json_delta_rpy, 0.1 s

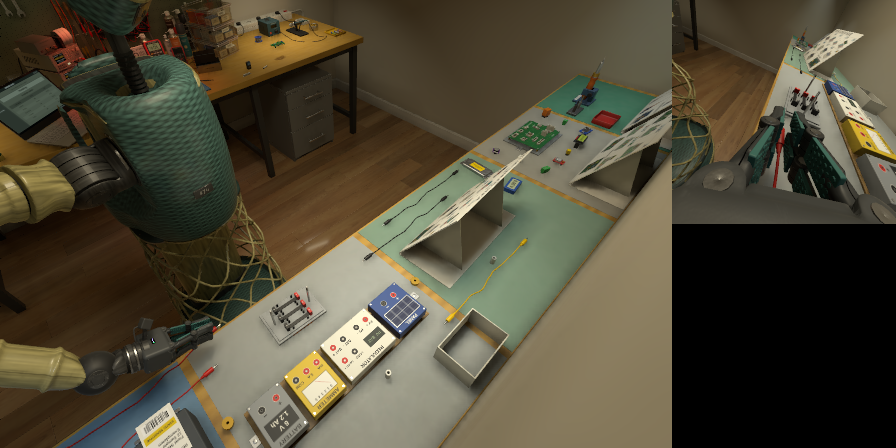R 473 -226 86, 14 92 -36, 99 -10 13, 11. Base. Camera 1012 -269 893, -49 48 -73, 73 68 -3

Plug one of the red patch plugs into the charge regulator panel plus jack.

{"arm": {"position": {"x": 3.6, "y": 17.5, "z": 9.7}, "rotation": {"roll": 2.4, "pitch": -2.9, "yaw": 1.5}, "grip": 0.00}}
